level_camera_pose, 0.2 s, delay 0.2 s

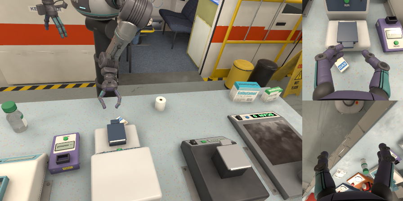R -338 309 710, 0 100 0, 84 0 -54, 83, tips 0 -50 96, 8 49 97, -8 49 97. L -102 475 494, 14 60 -79, -99 4 -15, 31, tips 0 22 96, 8 -21 97, -8 -21 97. Camera 580, 6 66 75, 100 -9 0
R416577427500600500584500446083t500500500i500500500m500500500 L474619374514560421401504485031t500500500i500500500m500500500

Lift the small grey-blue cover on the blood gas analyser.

R416577428 L472630373520550416403500477032i500499500m500499500
